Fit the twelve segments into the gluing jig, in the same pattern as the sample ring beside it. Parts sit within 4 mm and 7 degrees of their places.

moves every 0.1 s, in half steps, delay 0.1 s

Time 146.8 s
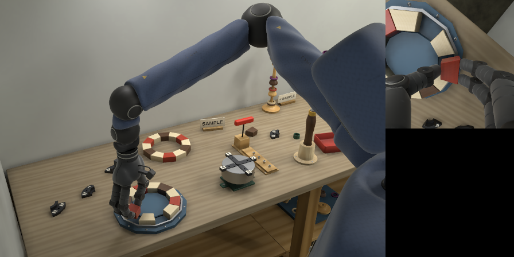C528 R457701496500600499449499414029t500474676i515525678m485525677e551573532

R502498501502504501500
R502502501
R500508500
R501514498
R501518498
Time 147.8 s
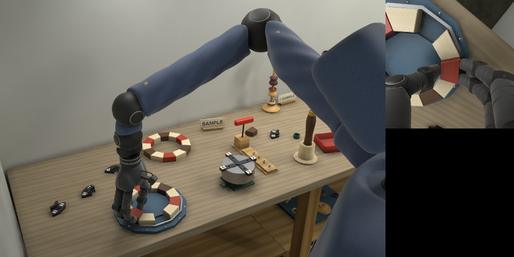C528 R458707497499600500448500415029t500474676i515525678m485525677e551577534

R499510497e496506500
hold
hold
hold
R501498498t500504499i500498500m500498500
R501496498t500500499i500499500m500499500
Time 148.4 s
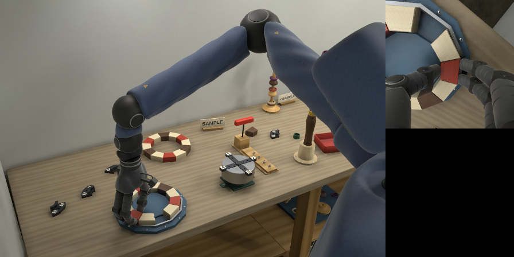C528 R458709498499600500448499415029t500474676i515525677m485525677e550577534

R502494496t500498500i500501500m500501500
R502492496t500497500i500503500m500503500
R501480498t500497500i500504500m500504500
R501464498t500497500i500504500m500504500
R501442498500506500500t500497500
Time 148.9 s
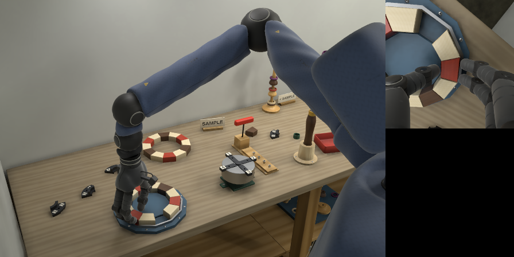C528 R458706498499600500448500415036t500470676i515528678m485529678e551577534

R504424502500514500500t500497500i500503500m500503500e518462494
R510408511501522498500t500497500e528454495
R518400519501526498500i500502500e539456500
R528402532500526500500e552460505
R538410544500524500500e561458505
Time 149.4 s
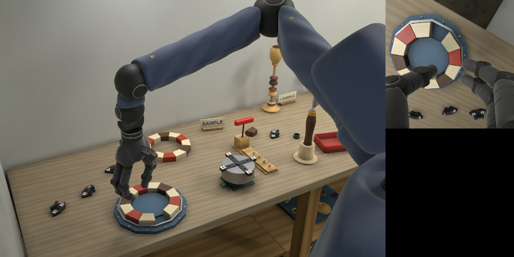C528 R462682502499600500432500426043t500466676i515532678m485532678e562563533

R547426557501526498500e564444497
R555440565501526498500e568452499
R560452574501526498500e574476510
R565468578500526500500e577500518
R564480580500526500500e574508521
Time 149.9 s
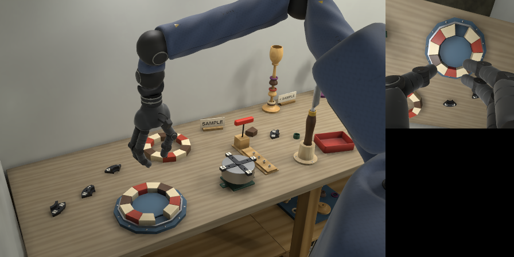C528 R477667521499600500417499445044t500466676i515532678m485532678e583554535

R567488581501526498500e570512519
R566492580501524498500e566516518
R566494580501524498500e566520518
R566496580501526498500e564518514
R567498581503526499500e562520513
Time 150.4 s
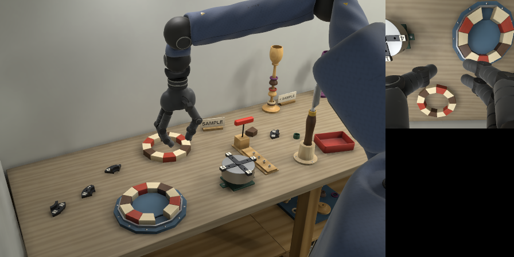C528 R495666543499600500406499466044t500466676i515532678m485532678e602558539

R567498581503526499500e561522511
R565496582502526501500e557522509
R566496580501526498500e553522508
R567496581501526498500e547520507
R566496580503526499500e545520506
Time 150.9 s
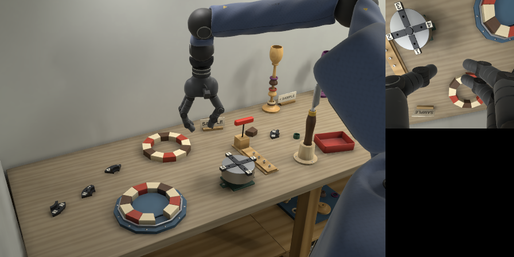C528 R513666566500600499401500489044t500466676i515532678m485532678e618563542

R567496581503526499500e541520505
R566496580501524498500e538520503
R566496580500524500500e532518503
R566496580503526499500e529518504
R567496581503526499500e524518504
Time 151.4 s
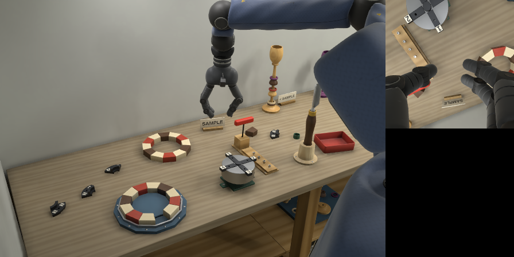C528 R530666586499600499401500511044t500466676i515532678m485532678e627566542

R566498580503526499500e518518503
R566500580503526499500e514518504
R566506580503526499500e507518505
R566514580501526498500e501520507
R563526577503526499500e498526510
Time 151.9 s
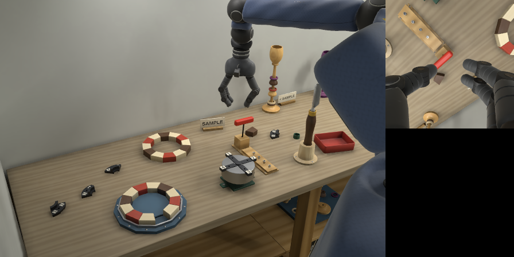C528 R550668611500600499407500537044t500466676i515532678m485532678e634571543

R560538574503524499500e493530512
R554554567503524499500e490536513
R546568559502526501500e487542516
R535582545502526501500
R528590532503526499500
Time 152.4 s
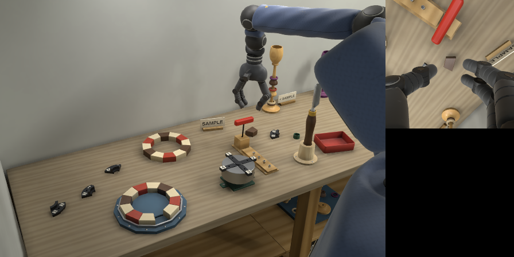C528 R564685629500600499418501558044t500466676i515532678m485532678e633580546

R516586518503522499500
R508572508502518501500
R504554502502514501500
R501534498502510501500
R500516496
